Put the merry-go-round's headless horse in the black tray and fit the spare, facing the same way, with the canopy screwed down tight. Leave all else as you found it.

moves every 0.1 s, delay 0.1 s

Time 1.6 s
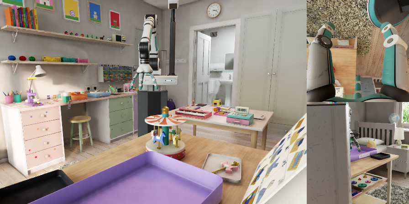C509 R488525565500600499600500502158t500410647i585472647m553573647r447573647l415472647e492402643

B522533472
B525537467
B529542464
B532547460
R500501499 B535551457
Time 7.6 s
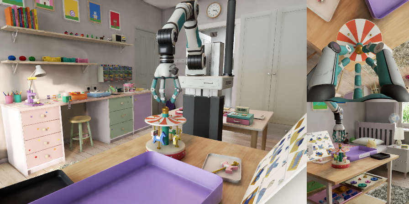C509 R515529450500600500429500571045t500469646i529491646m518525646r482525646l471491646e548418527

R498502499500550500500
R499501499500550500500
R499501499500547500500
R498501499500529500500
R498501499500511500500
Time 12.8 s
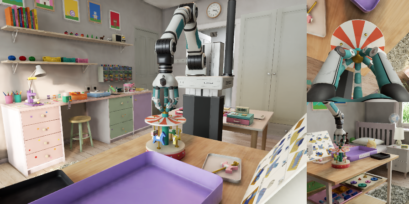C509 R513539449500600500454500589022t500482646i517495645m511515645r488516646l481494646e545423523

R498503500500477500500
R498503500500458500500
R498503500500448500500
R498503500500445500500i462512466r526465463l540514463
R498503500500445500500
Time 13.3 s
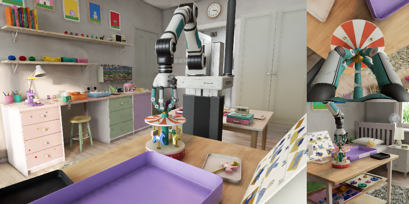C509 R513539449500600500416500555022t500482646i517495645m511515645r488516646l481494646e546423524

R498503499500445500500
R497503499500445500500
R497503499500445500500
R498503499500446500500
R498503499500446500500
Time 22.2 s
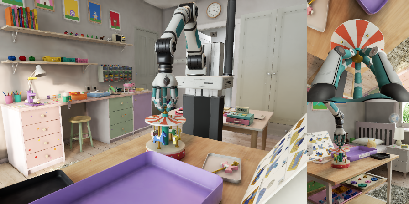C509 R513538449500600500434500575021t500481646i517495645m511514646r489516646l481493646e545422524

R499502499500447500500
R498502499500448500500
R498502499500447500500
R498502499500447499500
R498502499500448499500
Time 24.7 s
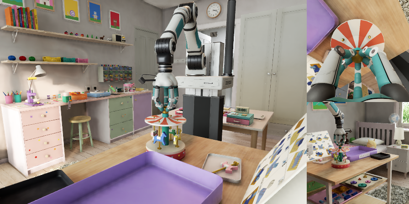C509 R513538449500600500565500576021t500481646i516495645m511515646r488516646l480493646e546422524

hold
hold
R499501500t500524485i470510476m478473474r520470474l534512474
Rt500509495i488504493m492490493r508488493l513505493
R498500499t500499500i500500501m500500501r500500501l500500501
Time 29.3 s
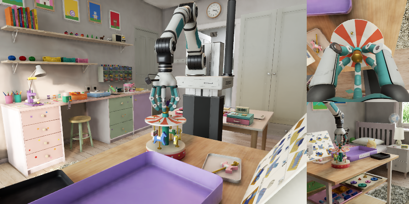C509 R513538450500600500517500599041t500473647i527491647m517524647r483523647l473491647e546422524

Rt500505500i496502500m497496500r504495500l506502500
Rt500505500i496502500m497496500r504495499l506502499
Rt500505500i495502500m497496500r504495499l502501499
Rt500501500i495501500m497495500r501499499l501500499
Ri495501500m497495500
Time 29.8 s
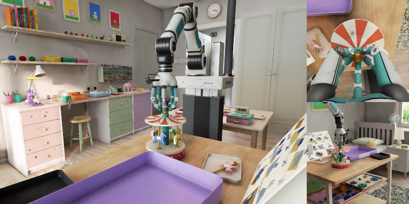C509 R513538449500600500517500599027t500479647i521494647m513518647r488518647l478493647e546422524

Ri495501500m497495500
Rt500502499i498501499m498498499r501498499l503501499
Rt500515492i483506489m489485488r512483489l520507489
Rt500524485i471510478m481475477r519473478l532511478
Rt500525485i470510477m481474476r520473477l533511476
hold
R499502498t500524485i470509477m481473476r519472477l533511476
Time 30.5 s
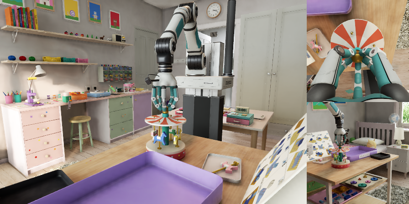C509 R513538450500600500517500599022t500480646i517495646m510514646r489517646l480493646e546422524

R499502498500496500500i469510476m481473475r519471476l533511475
R499502498500478500500t500525484i468510475m480472474r519471475l534511474
R499502499500459500500t500527482i466511472m479470471r520469472l536511471
R499502499500450500500t500528481i464511470m478469469r521467470l538512469
R499502499500448500500t500531478i462512465m476466464r523465465l540513464
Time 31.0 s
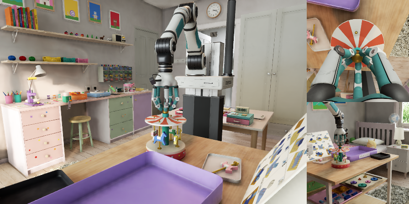C509 R513538449500600500486500599022t500481646i517495646m510514646r489517646l480493646e546422524

R499502499500447500500i461512465l541513464
R499502500500447500500
R498502500501447500500
R498502499501447500500
R498502499500448499500
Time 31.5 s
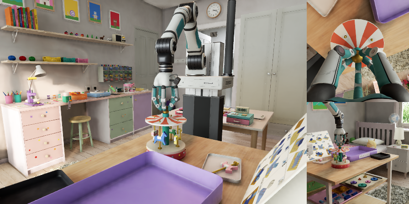C509 R513538449500600500410500544021t500481646i516495645m510514646r489516646l480493646e546422524

R498502499500448499500
R498502499500447500500
R498502499500447500500
R497502499500447500500
R497502499500447500500
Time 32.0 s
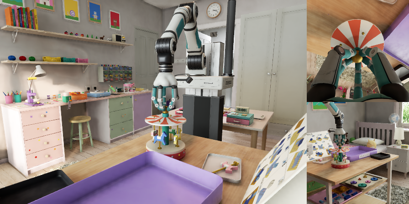C509 R514538449500600500413500450021t500481646i516495645m510514646r489516645l480493646e546422524

R498502499500448500500r522464465l541514464
R498502499500448500500
R498502498500447500500
R498502498500447500500
R498502498500447500500
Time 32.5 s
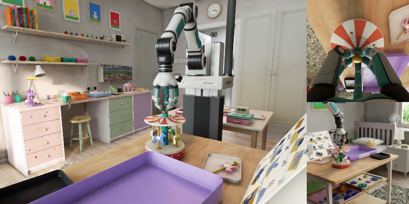C509 R513538449500600500492500400021t500481646i516495645m510514646r489516646l480493646e546422524

R499502499500448500500
R499502499500448500500
R499502499500447500500
R499502498500447499500
R499502498500447499500
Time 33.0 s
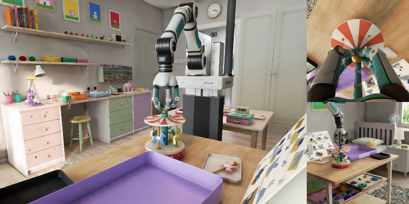C509 R513538450500600500578500438021t500481646i516495645m510514646r489516646l480493646e546422524

R498502499500447500500
R498502499500448500500
R498502499500448500500
R499502499500447500500
R499502499500447500500
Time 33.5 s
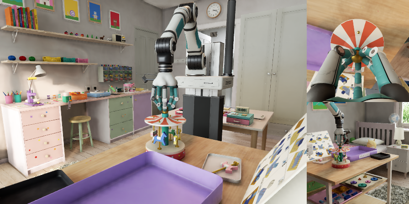C509 R513538449500600500596500529021t500481646i516495645m510514646r489516646l480493646e546422524

R499502499500451500500t500531477r521464465
R499502499500469500500
hold
hold
R498502499500500499500
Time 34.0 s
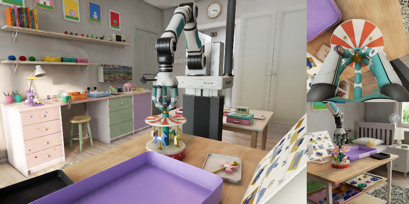C509 R513538449500600500557500582021t500481646i516495645m510514646r489516646l480493646e546422524

hold
hold
R498501499t500524485i469509476m481473475r518471476l533512475
R498500499t500509496i488504494m493489494r506489494l513505494
Rt500499500i499500500m500500501r500499500l501500500
Ri501500500m500501500r500500499l500500499
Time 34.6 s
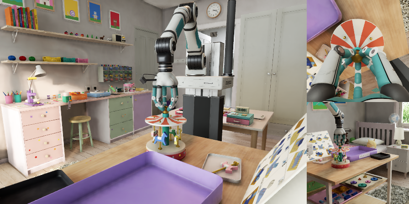C509 R513538449500600500557500582023t500480646i517495646m511515647r488517646l479493647e546422524

Rt500500499m500500499r500500499l500500499
R498501499500504500500t500500499i500500499m500500499r500500499l500500499
R498501499500522500500t500498499i502499499m501502499r499501499l498500499
R499501499500541500500t500493500i508497500m505507500r496505500l494498500
R499501499501550500500t500491500i511497500m507509500r493508500l491497500
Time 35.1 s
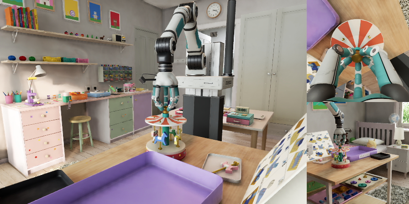C509 R513537449500600500573500568028t500477646i519494646m512517646r487519646l476493646e546422524

R498502499501552500500t500494501i509497501r495506501l494498501
R498502499500553500500r498503501l498499501
R498501499500553500500l501500500
R498501499500552500500
R498502499500552500500
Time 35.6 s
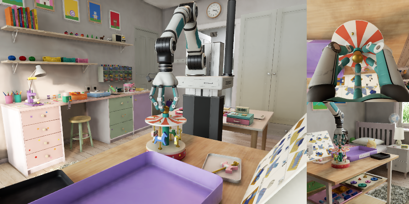C509 R513537449500600500598500479046t500469647i529490646m518525646r482526647l470490647e546422524

R499502499500553500500
R499501499500553500500
R498501499500552500500
R498501499500552499500
R498502499500553499500
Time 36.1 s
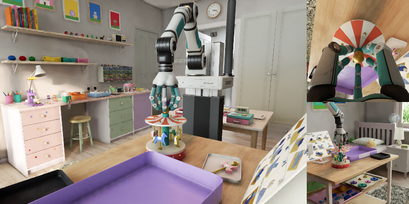C509 R513537449500600500538500407046t500469647i529490646m518525646r482526647l471490647e546422524

R498502499500553500500
R499501499500552500500
R499501499500552500500
R498501499500553500500
R498502498500553500500
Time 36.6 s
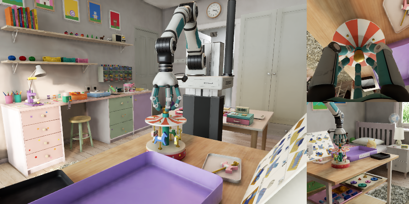C509 R513537449500600500444500417046t500469647i529490646m518525646r482526647l471490647e546422524

R498502499500552499500
R499501499500552499500
R498501499500553500500
R498501499500553500500
R498502499500552500500
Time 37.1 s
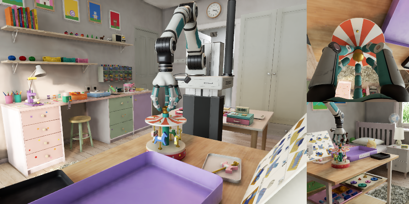C509 R513537449500600500400500500046t500469647i529490646m518525646r482526647l471490647e546422524

R498502499500552500500
R499501499500553500500
R499501499500553500500
R498501499500552500500
R498502499500552500500
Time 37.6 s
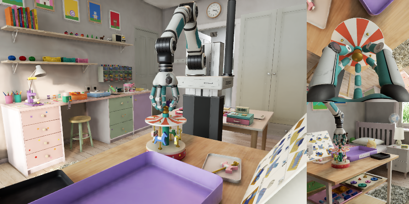C509 R513537449500600500444500583046t500469647i529490646m518525646r482526647l471490647e546422524

R498502499500553500500
R499501499500549500500
R499501499500531500500
hold
hold
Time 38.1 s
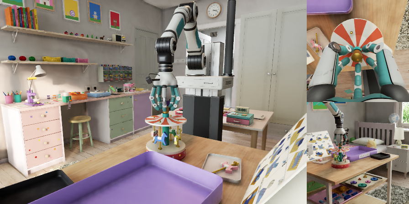C509 R513537449500600500516500599046t500469647i529490646m518525646r482526647l471490647e546422524

hold
R498502498500500499500t500504500i497501500m498498500r502497500l503501500
R499502497t500505500i496501500m497496500r503495500l505502500
Rt500505500i496502500
Rt500505500i495502500m497496500r503495500l505502500
R498501499t500505500i495502500m497496500r503495500l505502500
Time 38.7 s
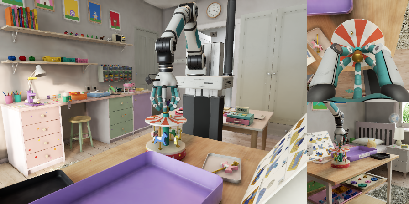C509 R514538449500600500516500599037t500474647i526491647m516522646r484522647l474492647e546422524

Rt500505500i495501500m497496500r503495500l505501500
Rt500505500i495501500m497496500r504495500l505501500
Rt500500499i495501500m497496500r504495500l505502500
Rt500499499i495502500m497496500r501499499l500500499
Rt500508497i492503496m495493496r506491495l509503495
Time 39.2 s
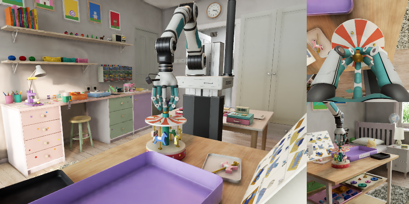C509 R514537449500600500516500599026t500479647i520493647m512517647r488517648l480493648e546422524

Rt500521489i475508483m485480484r517477482l526508483
Rt500526484i468511475m481474476r522471474l534511475
R498502499m482474477l533510476
R498503499500497500500t500524485i470510477m482475478
R498503499500478500500l532510477
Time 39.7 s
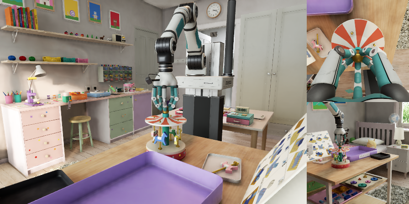C509 R513538449500600500516500599022t500481646i518494646m511515646r489516647l481494646e546422524

R498503499500459500500t500525485i468510476m481473476r522470473l534511475
R498503499500449500500t500528481i465511471m479470471r524467468l537512470
R498503499500447500500t500530479i462512466m477468467r526465463l540513466
R498503499500447500500t500532477i460512464m476467465r526464461l541513463
R498503499500447500500
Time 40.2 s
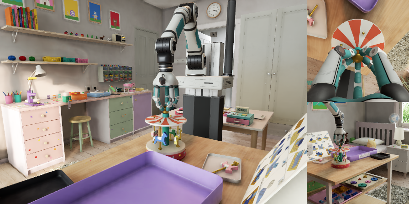C509 R514538449500600500450500586022t500481646i518494646m511515646r489516647l481494646e546423524

R498503499500446500500
R498502499500446500500
R498502499500447500500
R498503499500447500500
R498502499500447500500
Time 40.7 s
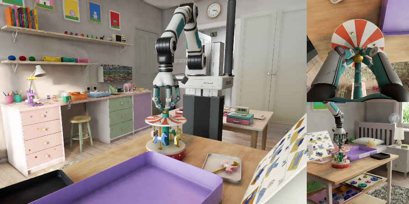C509 R514538449500600500400500506021t500481646i518494646m510515646r489515647l482494646e546423524

R498502499500447500500
R498502499500447500500
R498502499500447500500
R498502499500448499500
R498502499500448499500
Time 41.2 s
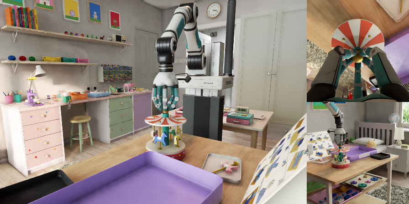C509 R514538449500600500439500421021t500481646i518494646m511515646r489515647l482494646e546422524

R498502499500447500500
R498502499499447500500
R498502499500447500500
R498502499500447500500
R498502499500448499500
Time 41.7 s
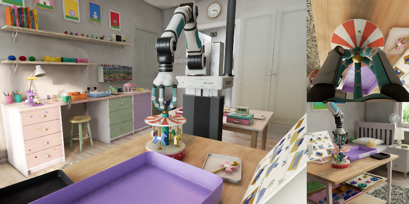C509 R513538449500600500531500405021t500481646i518494646m511515646r489516647l482494646e546422524

R498502499500448499500
R498502498500447500500
R499502498500447500500
R499502499500447500500
R499502499500448500500
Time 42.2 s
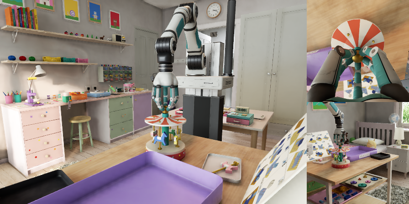C509 R513537449500600500596500473021t500481646i518494646m511515646r489516647l482494646e546422524

R499502499500448500500
R499502499500447499500
R499502499500447499500
R498502499500451500500t499531478i460511463m477466464l540514464
R498502499500469500500
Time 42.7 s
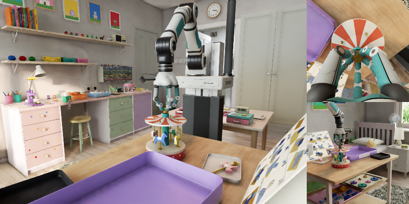C509 R513537449500600500577500564021t500481646i518494646m511515646r489516647l482494646e546422524

hold
R498502499500498500500t499529480i462511467m478468468r525465465l538513468
Rt499530479i461511466m477468467r525465464l539513467
Rt499531478i460511463m476467464r526464461l541513464
Rt500523486i469508477m482474478r520472476l531510478
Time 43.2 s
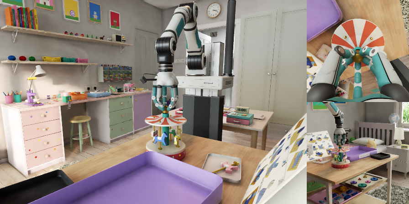C509 R513537449500600500556500583022t500481646i518494646m511515646r489516647l481494646e546422524

Rt500508496i488503494m493490494r508489494l512504494
R498501499t500499500i500500501m500500501r500500501l500501500
R498501499i501500500m501500500r500501500l499500500
Rt500500499m500500499r500500499
Rt500500499i500500499m500500499r500500499l500500499
R498501499500504500500t500498499i502499499m501502499r499502499l498499499
R499501499501522500500t500493500i507498499m504505499r496506499l494498499
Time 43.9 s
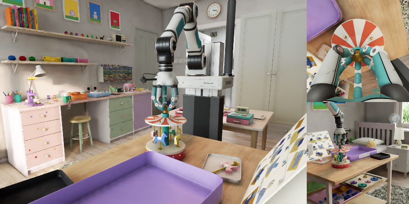C509 R513537449500600500556500583027t500478646i520493647m512517646r487518647l479493647e546422524

R499501499501542500500t500490501i510497500m506508500r493509499l490497500
R498502499500553500500t500493501i508498501r495506500l493498501
R498501499500555500500m503504501
R498501499500554500500
R498501498500554500500
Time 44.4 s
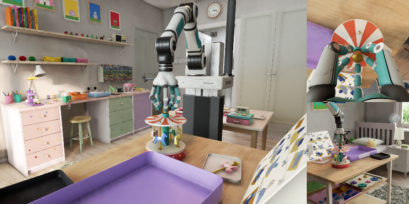C509 R513537449500600500599500515046t500469647i529491647m518525646r481525647l470491647e546422524

R499502499500554500500
R499502499500554500500
R498501499500554500500
R498501499500555500500
R498501499500555500500
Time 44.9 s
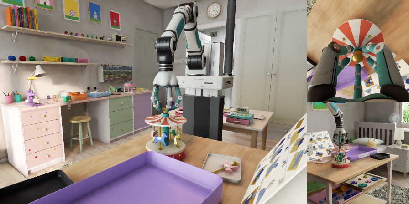C509 R513537449500600500566500425046t500469647i529491647m518525646r481525647l470491647e546422524

R499502499500554499500
R499502499500554499500
R498502499500554500500
R498501499500554500500
R498501499500555500500
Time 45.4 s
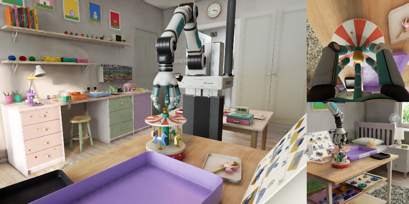C509 R513537449500600500472500404046t500469647i529491647m518525646r481525647l470491647e546422524

R498501499500555499500
R498502499500554499500
R498502499500554500500
R498501499501551500500
R499501499500532500500
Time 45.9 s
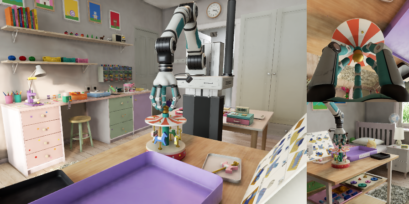C509 R513537449500600500404500472046t500469647i529491647m518525646r481525647l470491647e546422524

hold
R498501499500502500500
R498501499
hold
Rt500502500i498500500m499499500r501499500l502500500
R498502498t500505500i495501500m497496500r503496500l506501500
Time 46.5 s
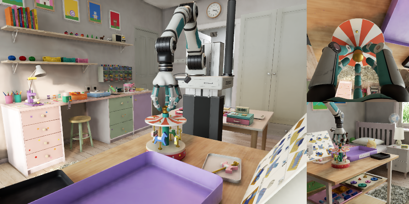C509 R513537449500600500400500492046t500469647i529491647m518525646r481525647l470491647e546422524

Rt500505500
R498502498t500505500i495502500m497496500r503496500l506502500
Rt500505500i495502500m497496500r503496500l506502500
Rt500505500i495502500m497496500r503496500l506502500
Rt500505500i495502500m497496500r503496500l506502500
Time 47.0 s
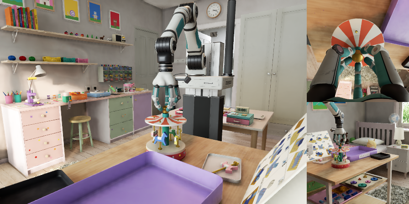C509 R513537449500600500400500491032t500477647i523493647m514520647r485520647l478493647e546422524

Rt500501500i495502500m497496500r503496500l501501499
Ri499500500m497496500r503496500
Rt500502499i498500499m500499500r501499500l503501499
Rt500515493i481506489m490486490r511486490l521506489
Rt500527484i466511475m481473476r520473476l536511475
Rt500534475i457514461m475466463r525466462l543514461
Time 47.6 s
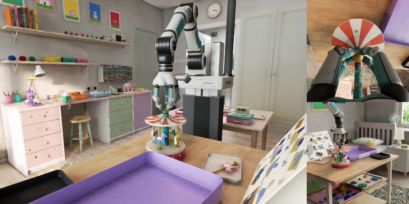C509 R513537449500600500400500491023t500480647i519494647m511515646r489516646l481494647e546422524

R498502499i458513462
R498502499500496500500t500532476r524466464l542512462
R498502499500478500500
R498502499500459500500
R498502499500450500500
R498502499500448500500
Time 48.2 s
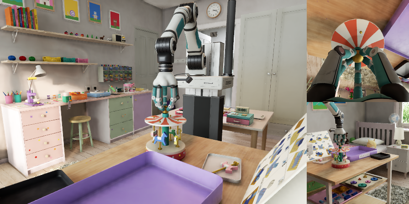C509 R513538449500600500408500461021t500481646i518495646m511515646r489515646l482495646e546423524

R498502499500448500500
R498502499500448500500
R498502499500448500500
R498502499500448500500
R498502499500448500500
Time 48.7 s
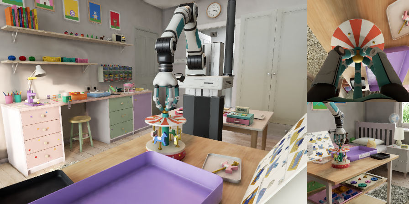C509 R513537449500600500479500402021t500481646i518495646m511515646r489515646l482495646e546422524

R498502499500448500500
R498502499500448500500
R498502499500448500500
R498502499500447500500
R498502499500447500500
